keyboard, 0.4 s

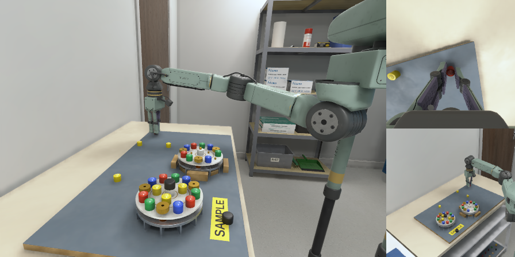R -166 269 891, -1 100 0, 40 0 91, 17. Base. Camera 315, 1 28 96, 100 -2 0

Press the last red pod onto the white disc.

> d44 r27 s65 q13 x17
